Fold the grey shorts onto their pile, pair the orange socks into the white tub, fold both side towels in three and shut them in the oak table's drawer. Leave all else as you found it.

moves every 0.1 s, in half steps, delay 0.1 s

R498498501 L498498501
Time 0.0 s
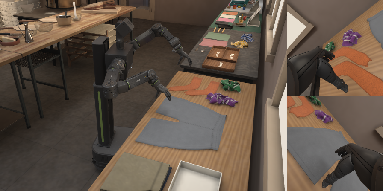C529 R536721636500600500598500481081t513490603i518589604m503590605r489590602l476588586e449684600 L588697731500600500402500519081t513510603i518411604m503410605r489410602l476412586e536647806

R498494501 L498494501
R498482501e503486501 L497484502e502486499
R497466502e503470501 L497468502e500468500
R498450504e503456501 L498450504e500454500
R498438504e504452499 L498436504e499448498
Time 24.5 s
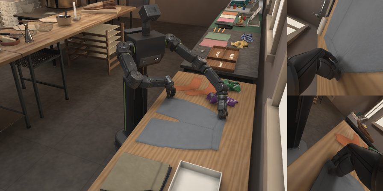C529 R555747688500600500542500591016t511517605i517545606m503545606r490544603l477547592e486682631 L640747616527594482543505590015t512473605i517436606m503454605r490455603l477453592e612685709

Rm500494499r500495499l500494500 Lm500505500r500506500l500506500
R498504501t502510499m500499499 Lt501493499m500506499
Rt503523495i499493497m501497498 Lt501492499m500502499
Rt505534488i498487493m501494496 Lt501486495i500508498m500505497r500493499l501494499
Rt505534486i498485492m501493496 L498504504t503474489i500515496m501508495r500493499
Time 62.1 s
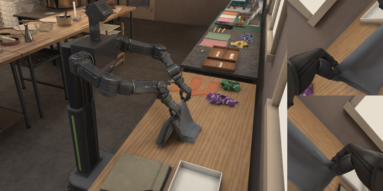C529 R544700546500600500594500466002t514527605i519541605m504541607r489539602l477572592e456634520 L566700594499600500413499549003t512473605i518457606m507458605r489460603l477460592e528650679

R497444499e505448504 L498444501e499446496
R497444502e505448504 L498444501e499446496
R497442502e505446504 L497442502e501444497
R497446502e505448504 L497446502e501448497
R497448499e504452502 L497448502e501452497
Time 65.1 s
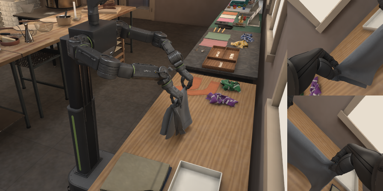C529 R544679546500600500594500466002t514527605i519541605m504541607r489539602l477572592e456613520 L566679594499600500413499549003t513473605i518457606m507458605r489460603l477460592e527629679

hold
hold
hold
hold
hold
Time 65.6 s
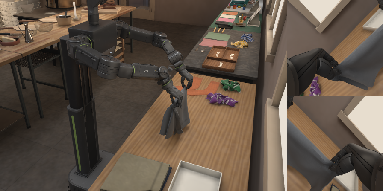C529 R544679546500600500594500466002t514527605i519541605m504541607r489539602l477572592e456613520 L566679594499600500413499549003t513473605i518457606m507458605r489460603l477460592e527629679

hold
hold
B500499500
B500495500
B500487500
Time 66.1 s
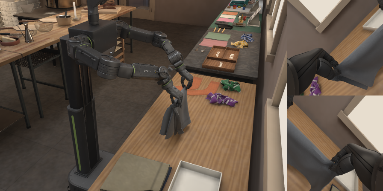C529 R544679546500600500594500466002t514527605i519541605m504541607r489539602l477572592e456613520 L566679594499600500413499549003t513473605i518457606m507458605r489460603l477460592e527629679

B500478500
R493498493500500500500 B500469500
B500462500
B500455500
B500449500
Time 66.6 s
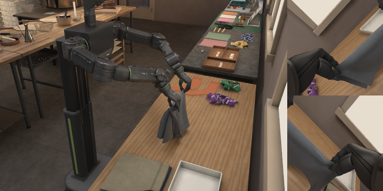C529 R539679535500600500594500466002t514527605i519541605m504541607r489539602l477572592e451613509 L561679582499600500413499549003t513473605i518457606m507458605r489460603l477460592e522629668

B500444500
B500440500
B500436499
B500434499
B500433500
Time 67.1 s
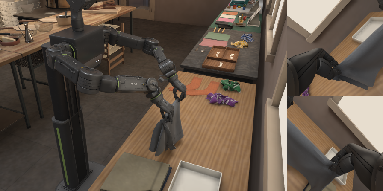C529 R526679508500600500594500466002t514527605i519541605m504541607r489539602l477572592e438613482 L548679555499600500413499549003t513473605i518457606m507458605r489460603l477460592e509629641

B500433500
B500434500
B500437500
B500440500
B500444500
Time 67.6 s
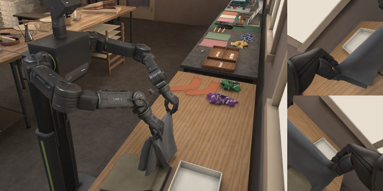C529 R511679475500600500594500466002t514527605i519541605m504541607r489539602l477572592e424613450 L533679523500600501413499549003t513473605i518457606m507458605r489460603l477460592e495629609

B500450500
B500456500
B500463500
B500471500
B500479500
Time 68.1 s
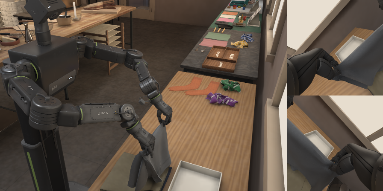C529 R500679452500600500594500466002t514527605i519541605m504541607r489539602l477572592e413613427 L522679499500600501413499549003t513473605i518457606m507458605r489460603l477460592e484629586

B500488500
hold
hold
B500500500
hold
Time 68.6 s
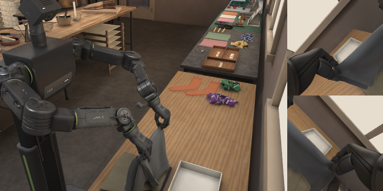C529 R497679447500600500594500466002t514527605i519541605m504541607r489539602l477572592e410613422 L519679494500600501413499549003t513473605i518457606m507458605r489460603l477460592e481629581

hold
hold
hold
hold
hold
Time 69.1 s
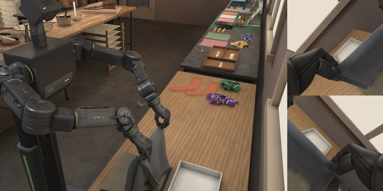C529 R497679447500600500594500466002t514527605i519541605m504541607r489539602l477572592e410613421 L519679494500600500413499550003t513473605i518457606m507458605r489460603l477460592e481629580

hold
hold
hold
hold
hold
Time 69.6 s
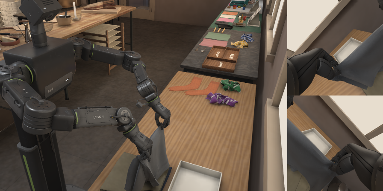C529 R497679447500600500594500466002t514527605i519541605m504541607r489539602l477572592e410613421 L520679495499600500413499549003t513473605i518457606m507458605r489460603l477460592e481629580

hold
hold
hold
R513498494498500497500 L514498495498500497500
R530498487498500494500 L531498488497500495500
R542498483497500492500 L543498485494500492500
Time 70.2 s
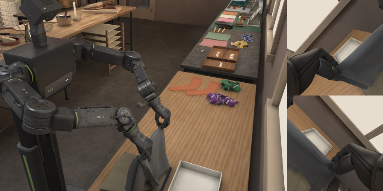C529 R498679447500600500594500466002t514527605i519541605m504541607r489539602l477572592e411613422 L520679494500600500413500549003t513473605i518457606m507458605r489460603l477460592e481629580

R546500483496500491500 L546500483496500491500
R546500483496500491500 L546500483496500491500
R546498483496500491500 L546498483496500491500
R545496481496500491500 L546498483493500490500
R545496484496500491500 L547498484493500490500
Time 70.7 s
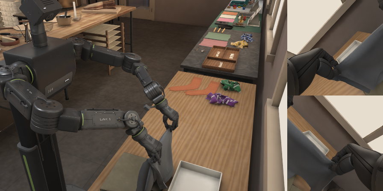C529 R509679443506600498594494466002t514527605i519541605m504541607r489539602l477572592e415615426 L531679490505600497413506549003t513473605i518457606m507458605r489460603l477460592e481630575

R545498484496500491500e530508533 L546498483493502490500
R540502484496500491500 L541500486496500491500
R518510495496500491500 L518510495497500492500
R491522504 L492522506497500492500
R472530512498500494500 L472530512
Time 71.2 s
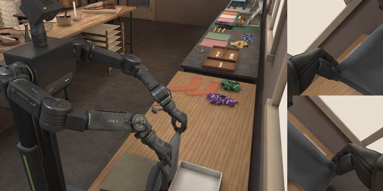C529 R518680439512599495593487466002t514527604i519541605m504541607r489539602l477572592e420617431 L540680486511599493414513549003t513473605i518457606m507458605r489460603l477460592e480630569

R464534515 L463532516497500495500e497518524
R463534516499500496500 L464532518
R463534516 L464536518498500497500
R464534515499500496500 L467536515
R464536515 L464534515498500497500
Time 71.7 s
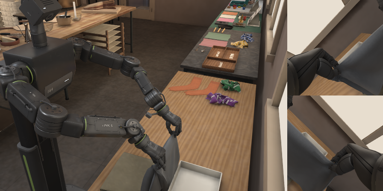C529 R512687442516599494593483466002t514527604i519541605m504541607r489539602l477572592e416622428 L534687489515599492415517549003t513473605i518457606m507458605r489460603l477460592e480635575

R464534515498500497500 L464534515
R463534516 L463534516498500497500
R461530517498500497500 L464530518
R460526516499500496500e483516490 L462526519498500497500
R458522517 L459522518498500497500
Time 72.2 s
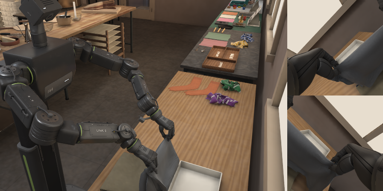C529 R505695445518598493592481466002t514527604i519541605m504541607r489539602l477572592e412627425 L527695492517598490415519549003t513473604i518457606m507458605r489460603l477460592e477640580

R458522517499500496500 L456522518498500497500
R456522518 L456520518498500497500
R456520518499500496500 L458520517498500497500
R456520518499500496500 L459522518498500497500e489514520
R458522517 L459522518499500496500e490512517
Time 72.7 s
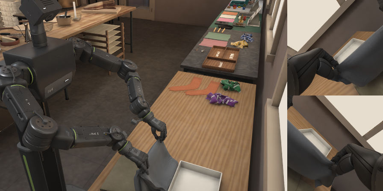C529 R496700449521597492592478466002t514527604i519541605m504541607r489539602l477572592e407631422 L518700496519597488415522548003t513473604i518457606m507458605r489460603l477460592e475645586

R461526517498500497500 L459526518499500496500
R463530516498500497500 L461528517498500497500
R463532516498500497500 L463532516498500497500
R463532516499500496500 L463532516498500497500
R463532516e487522502 L463532516498500497500
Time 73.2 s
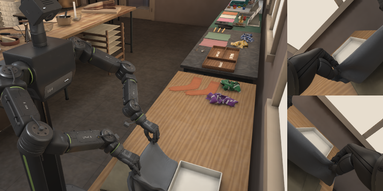C529 R488706452524597491591475467002t514527604i519541605m504541607r489539602l477572592e403636421 L510706500522597487416526548003t513473604i518456606m507458605r489460603l477460592e472649590

R464530515499498496500e488520501 L464532515
R474522511 L474522511499500498500
R485510506499500498500
Li498520490
hold
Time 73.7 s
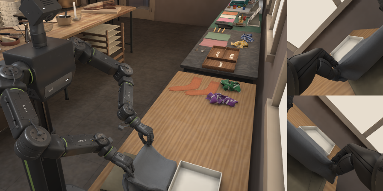C529 R482712455526596491590472468002t514527604i519541605m504541607r489539602l477572592e400640421 L504712502524596486417527548003t513473604i518456606m507458605r489460603l477460592e469653592

hold
hold
hold
L499498503
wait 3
R486510505499500498500 L486510507499500498500
R474522508 L474522511498500497500
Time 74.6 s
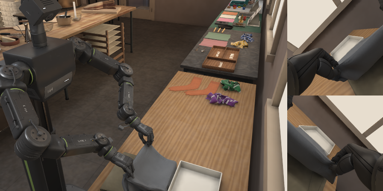C529 R482712455526596490590472467002t514527604i519541605m504541607r489539602l477572592e400640421 L504712502524596486417527548003t513473604i518456606m507458605r489460603l477460592e469653592

R463532513499500496500 L464532515
R461534514499500496500 L463534516498500494500
R461534514499500496500 L463534516e483518504
R463534513498500497500 L461534514498500494500
R463534513499500496500 L463534513
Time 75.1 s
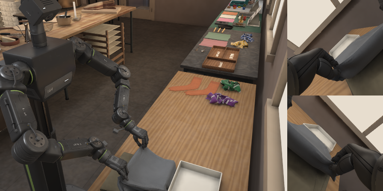C529 R475719457528595490590470467002t514527604i519542605m504541607r489539602l477572592e397645422 L497719505527595485418531548003t513473604i518456606m507458605r489460603l477460592e465657594

R463536513499500496500e488524508 L464534515498500497500
R463534513499500496500 L464534515498500497500
R464532515497500495500 L465534517498500497500
R463534516 L465534517498500497500
R464532515498500497500 L465532517498500497500
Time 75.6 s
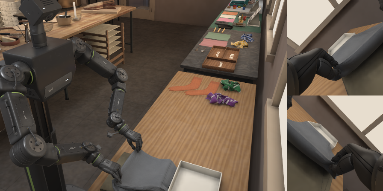C529 R468727460532594488589466468002t514527604i519542605m504541607r489539602l477572592e393651424 L490727508529594483418533547003t513473604i518456606m507458605r489460603l477460592e461662596

R464534515499500496500 L464532515497500495500
R463534513499500496500 L463532516e480516502
R463532513499500496500 L463534516497500495500e481516501
R464530515499500496500 L467530515
R474522511 L476522511
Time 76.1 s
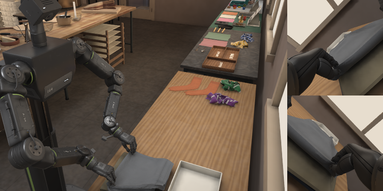C529 R460734463534593488587463468002t514527604i519542605m504541607r489539602l477572592e390656427 L482735511532593481419537546003t513473604i518456606m507458605r489460603l477460592e456666597

L487510506
hold
L498502501502500499500
hold
hold
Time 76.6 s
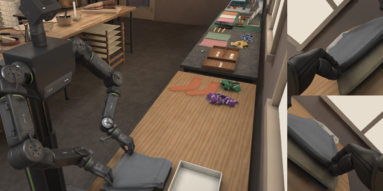C529 R458736464536593487587462468002t514527604i519542605m504542607r489539602l477572592e389659428 L480736512533593481420538546003t513473604i518456606m507458605r489460603l477460592e454667597

R491496504501500504500 L492496506502500503500
R486490507501500509500 L486490507504500509500
R481490508504500512500e505484489 L481490508506500513500
R481492508505500514500 L483492507506500513500
R483496507505500514500 L483496507508500512500
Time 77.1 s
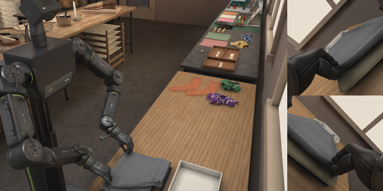C529 R456735465531594488589467468002t514528604i519542605m504542607r489539602l477572592e388657427 L478735513528595484418533547003t513473604i518456606m507458605r489460603l477460592e455666598

R486498507505500514500 L486498507508500512500
R489498505 L489498505
hold
R496498501501500502500
hold
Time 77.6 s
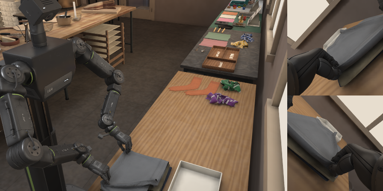C529 R454735466524597491591474467002t514528604i519542605m504542607r489539602l477572592e389656425 L476735514523597487416526549003t513473604i518457606m507458605r489460603l477460592e455665599

hold
R498496501t503532485 L498498501t504467485i498519491
R500496500t501521492i498491496m500497497r499507501 L500496500498498501500t502477491i499509496m497501498r500494501l497493501
R500496500t499499499i500512502m499512500r498522502 Lt500500499i500490500m497486501r499483501l497483502
Rt499483500i501525500m500526499r498528501 Lt500518500i500477500m498475501r499470500l500473500
Rt499479500i499523499r500522500 L498498501500500500500t500523500i500478499m498477499r501479499
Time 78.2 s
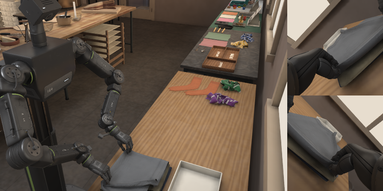C529 R454735466524597491591474467008t514528604i519548607m503548607r488552604l477572592e389655425 L476735514522597487416526548008t513471604i518451606m504450606r488450604l474449594e456665599

R498494501t499480500i498515498m500513498r501510499 L497494502t500520500i500482499m499485499r502490498
R493470505503500505500t500492500i498508499m500507499r501504499 L492472503503500505500t500508500i500492499r501495499l502492498
R486446505504498509500t500499500r501503499 L488446508507502510500t500501500i500498500l501495499
R487432495505492514500i500502500r501503499e496448462 L497432514508508512500
R492432481503484515500e494436456 L509432523508516512500
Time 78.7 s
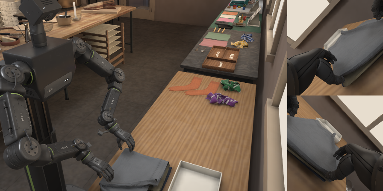C529 R453729467521598493592478467049t513508604i517569605m503569605r489569603l477572592e388653423 L475729515519598489415522549049t513492604i518430605m503430605r489431603l477428592e457663600

R497434471503478515500e490428454 L521434527508520512500
R499436467502478513500e484426455 L528436530508522512500
R497436468502478513500 L529436531510524510500
R497436468502478513500 L526436531510524510500
R497436468502476513500 L525436529510524510500e525426533
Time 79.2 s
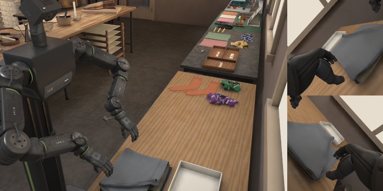C529 R452715461511599497598489481049t513509604i517570605m503570605r489570602l477572592e385638414 L480715521509599494423511563049t513492604i518430606m503430605r489430603l477428592e463651609

R497436468502476513500 L525436529508522512500e522426531
R498436470503476515500 L526436531508522512500
R500440471502480513500 L525440529507520510500
R498458480501486509500 L518456519505516507500
R498478489
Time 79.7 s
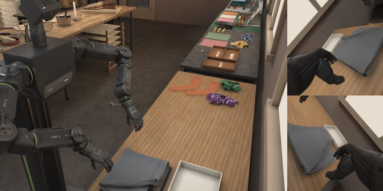C529 R451703454502600499600498497049t513509604i517570605m503570605r489570602l477572592e381623408 L485703527501600499433502574049t513492604i518430606m503430605r489430603l477428592e467635617

R498492497501498502500
L498498501
hold
hold
B500502500
B501505500
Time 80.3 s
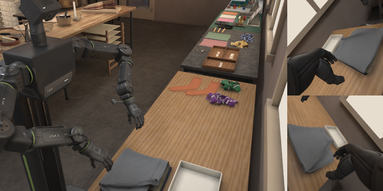C529 R451700453500600500600500500049t513509604i517570605m503570605r489570602l477572592e380620407 L486700528500600499436500577049t513492604i518430606m503430605r489430603l477428592e468632618

B501509500
B502513500
B502518500
B502522500
B503525500
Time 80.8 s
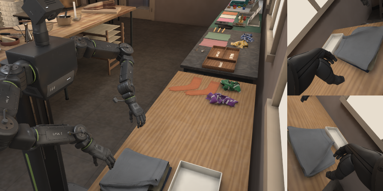C529 R454700457500600500600500500049t513509604i517570605m503570605r489570602l477572592e383620412 L489700532500600500436500577049t513492604i518430606m503430605r489430603l477428592e471632623

B503528500
B504532500
B504535500
B505539499
B505542499
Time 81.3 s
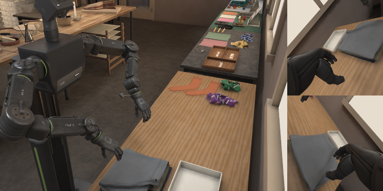C529 R462700471500600500600500500049t513509604i517570605m503570605r489570602l477572592e391620425 L497700546500600500436500577049t513492604i518430606m503430605r489430603l477428592e479632636

B505545500
B505548500
B506552500
B506554500
B507556500
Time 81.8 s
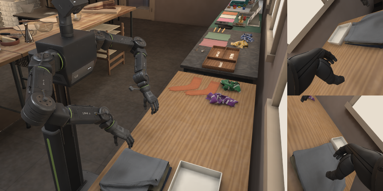C529 R475700491500600500600500500049t513509604i517570605m503570605r489570602l477572592e403620446 L510700566500600500436500577049t513492604i518430606m503430605r489430603l477428592e492632657

B507559499
B507562499
B507563500
B508565500
B508567500
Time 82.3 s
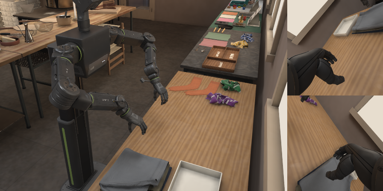C529 R492700518500600500600500500049t513509604i517570605m503570605r489570602l477572592e420620473 L527700593500600500436500577049t513492604i518430606m503430605r489430603l477428592e508632684

B508569500
B508569500
B508570499
B508572499
B508573500
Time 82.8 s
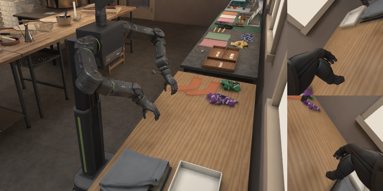C529 R511700549500600500600500500049t513509604i517570605m503570605r489570602l477572592e439620504 L546700624500600499436500577049t513492604i518430606m503430605r489430603l477428592e528632715

B509573500
B509573500
R498500501 B508573499
B508572499
B509572499
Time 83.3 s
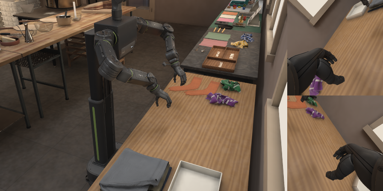C529 R532700582500600500600500500049t513509604i517570605m503570605r489570602l477572592e460620537 L567700657500600499436500577049t513492604i518430606m503430605r489430603l477428592e549632747

B509572500
B508571500
B508570500
B508569500
B508567500
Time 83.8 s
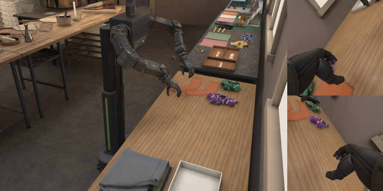C529 R552700615500600500600500499049t513509604i517570605m503570605r489570602l477572592e479620569 L587700689500600499436500577049t513492604i518430606m503430605r489430603l477428592e569632780

B507565499
B507564499
B507562500
B507560500
B507557500
